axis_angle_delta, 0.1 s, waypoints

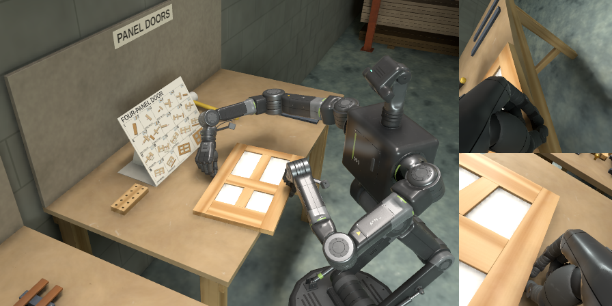R 523 -328 17, -20 15 -97, 62 79 0, 0, tips 14 38 123, 16 58 125, 7 44 70, -10 40 62, -21 40 56. L 281 -131 15, 19 -16 -97, 62 78 -1, 0, tips 18 -39 123, 18 -54 124, 6 -44 71, -10 -40 63, -21 -39 57. Base. Camera 935 1035 1100, -27 -78 -57, -95 32 1

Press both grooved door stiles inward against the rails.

right position: 0.4 -1.6 -0.1; rotation: 0.08 0.29 -0.95 2.6; thumb: 0.1 -0.1 0.0; index: 0.0 -0.3 -0.1; middle: 0.0 0.0 -0.3; ring: 0.0 0.1 -0.3; little: 0.0 0.1 -0.3
left position: 2.5 -1.0 0.2; rotation: -0.11 -0.37 -0.92 2.6; gripper: 0.1; thumb: -0.3 0.2 0.1; index: -0.2 -0.2 0.1; middle: 0.0 0.0 -0.4; ring: 0.0 0.0 -0.2; little: 0.0 0.0 -0.2
base: 0.0 0.0 0.0
